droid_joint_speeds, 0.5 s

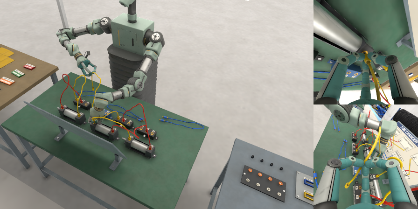R joints 55 63 -64 131 -104 30 -107, 439 -87 280, 35 87 -34, 93 -37 0, 1, tips 0 -14 133, 6 3 134, -5 2 133. L joints 58 3 -26 52 80 -115 -135, 651 68 92, 8 -33 -94, 96 -23 16, 9, tips 0 14 146, 9 -5 145, -12 -7 146. Torso joints 436. Base. Camera 1335 811 1234, -64 -28 -71, -45 89 6

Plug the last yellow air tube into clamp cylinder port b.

[0.00, 0.00, 0.00, 0.00, 0.00, 0.00, 0.00, 1.00, 0.000, 0.000, 0.000, 0.000, 0.000, 0.000, 0.000, 0.000, 0.000, -0.02, 0.00, -0.01, -0.05, -0.05, 0.08, -0.07, 0.86, 0.000, 0.000, 0.000, 0.002, 0.000, 0.002, 0.002, 0.000, -0.002, 0.000, 0.000, 0.000, 0.000]
